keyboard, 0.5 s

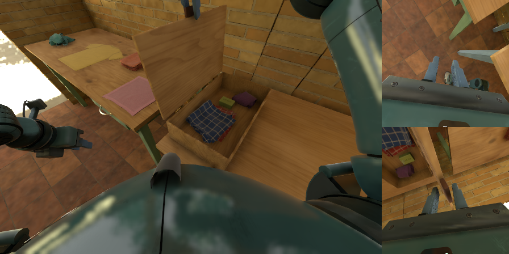R 4 93 544, 18 85 50, -79 -17 58, 30. L -354 364 206, -5 94 34, 99 0 14, 28. Base. Head -8 52. Camera 494, 0 79 61, 100 0 0

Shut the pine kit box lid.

R> d5 s3 j1
